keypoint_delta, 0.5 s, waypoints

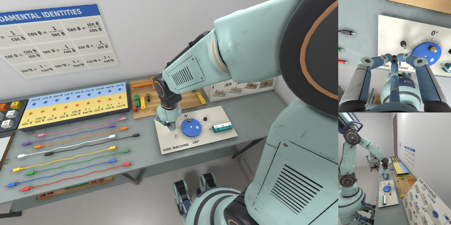R -1 537 291, -1 100 1, 99 1 -12, 13, tips 0 -15 146, 12 7 146, -13 7 146. Base. Camera 635, 0 84 55, 100 0 0

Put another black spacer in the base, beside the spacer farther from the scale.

R531507470515500498489499501t500504498i494497497m506496497
